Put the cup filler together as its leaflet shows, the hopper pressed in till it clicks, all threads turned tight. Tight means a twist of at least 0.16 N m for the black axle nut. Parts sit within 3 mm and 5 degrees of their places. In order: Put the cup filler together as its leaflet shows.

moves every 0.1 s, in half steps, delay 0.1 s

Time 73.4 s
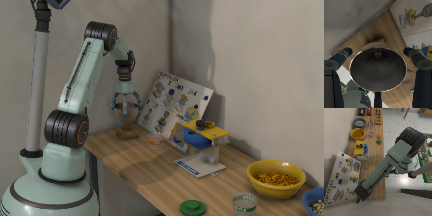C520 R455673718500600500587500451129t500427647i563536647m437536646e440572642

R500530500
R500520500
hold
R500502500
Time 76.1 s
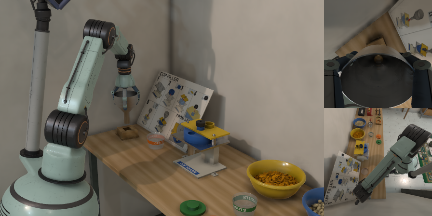C520 R455663717500600500587500451088t500444646i543525645m457525645e439569639

hold
Ri453469478m548469477
hold
hold
R500488500
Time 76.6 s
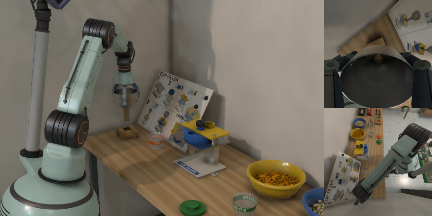C520 R455661718500600500587500451088t500444646i543525645m457525645e439568638

R503476499
R510460494500496500500
R521448484500490500500
R543442467500476500500
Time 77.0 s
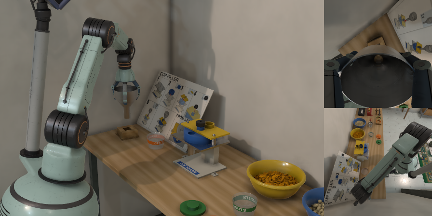C520 R456655716500600500588500453088t500444646i543525645m457525645e439566635

R559444453500458500500t500542491i453468478m547468477
R569450445500448500500
R575454441497444501500
R578460440497442501500
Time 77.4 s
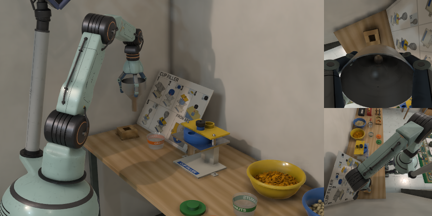C520 R467645708500600501597500478088t500444646i543525645m457525645e441562628

R578464440498442499500
R578468436498442499500
R578470436500442500500
R582472437500442500500i454468478
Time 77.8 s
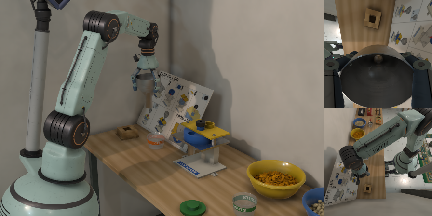C520 R486636692500600500597500526088t500444646i543525645m457524645e445558618

R582472437498442499500
R582476437498442499500
R580478436497442501500
R581480435497442501500
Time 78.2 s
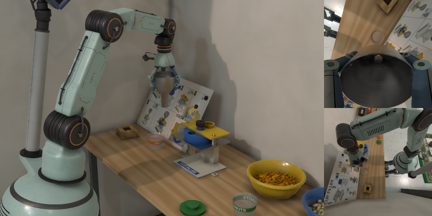C520 R502631680500600500580500560088t500443646i543525645m457524645e448558614

R581480435498442499500
R582484436500442500500i455467479
R582488436500442500500
R582492436498442499500
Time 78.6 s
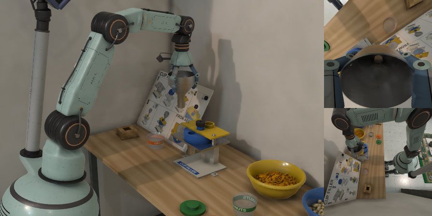C520 R519627666499600499547501588088t500443646i543524645m457524645e453559611

R581496435498444499500
R580504436498448499500t500542491m546468478
R572514444498456499500
R553526459500472500500
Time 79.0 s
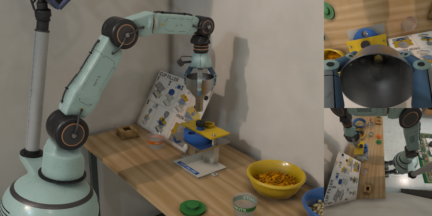C520 R537626652500600499507501600088t500443646i543524645m457524645e462563610

R530534475500488500500
R512532488498496499500
R504524497
R500514500
